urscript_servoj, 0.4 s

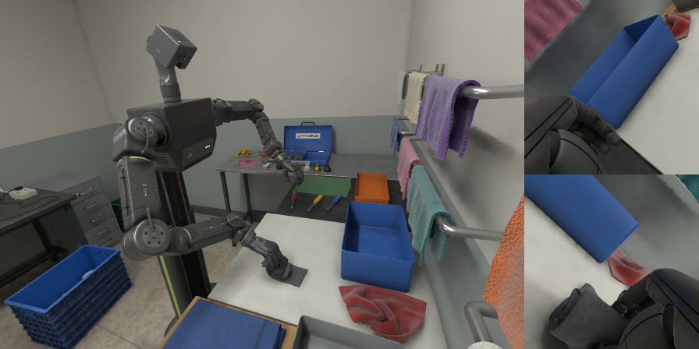R joints 29 37 -85 104 -25 -67 96, 440 -104 839, 31 -1 -95, 95 0 31, 11, tips 13 25 104, 18 49 105, 3 48 105, -11 44 103, -24 44 92. L joints 71 83 -112 128 6 -31 74, 409 271 972, 16 -6 -99, -93 34 -17, 36, tips 13 -15 105, 18 -64 105, 4 -64 105, -11 -64 102, -23 -65 92. Torso joints 857. Base. Camera 701 -718 1447, -38 84 -38, 92 38 -9
servoj([0.5021, 0.6440, -1.4751, 1.8071, -0.4440, -1.1718, 1.6718]) # right
rq_move(221) # right
set_thumb([0.013, 0.025, 0.104]) # right
set_index([0.018, 0.049, 0.105]) # right
set_middle([0.003, 0.048, 0.105]) # right
set_ring([-0.011, 0.044, 0.103]) # right
set_little([-0.024, 0.044, 0.092]) # right
servoj([1.2318, 1.4433, -1.9492, 2.2422, 0.1085, -0.5385, 1.2956]) # left
rq_move(141) # left
set_thumb([0.013, -0.015, 0.105]) # left
set_index([0.018, -0.064, 0.105]) # left
set_middle([0.004, -0.064, 0.105]) # left
set_ring([-0.011, -0.064, 0.102]) # left
set_little([-0.023, -0.065, 0.092]) # left
set_torso([0.857])
set_base([0.000, 0.000, 0.0000])

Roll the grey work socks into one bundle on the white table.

servoj([0.6237, 0.6580, -1.4246, 1.8513, -0.0084, -1.1818, 1.4538]) # right
rq_move(255) # right
set_thumb([0.014, 0.041, 0.099]) # right
set_index([0.017, 0.040, 0.102]) # right
set_middle([0.004, 0.043, 0.103]) # right
set_ring([-0.010, 0.043, 0.102]) # right
set_little([-0.023, 0.044, 0.092]) # right
servoj([1.2301, 1.4424, -1.9494, 2.2411, 0.1052, -0.5382, 1.2982]) # left
set_thumb([0.013, -0.014, 0.104]) # left
set_index([0.018, -0.064, 0.106]) # left
set_middle([0.003, -0.064, 0.105]) # left
set_little([-0.023, -0.066, 0.092]) # left
